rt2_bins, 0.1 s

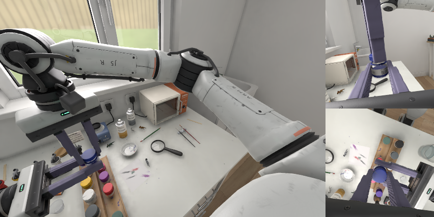R 432 0 289, 0 0 -100, -21 98 0, 35. L 432 -11 251, 0 -100 0, -100 0 0, 36. Base. Head -35 34. Camera 145 -51 581, 68 -47 -56, -57 -82 0

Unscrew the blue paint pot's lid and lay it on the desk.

0 128 128 128 128 128 128 206 128 128 128 128 128 128 255 127 128 128 128 128
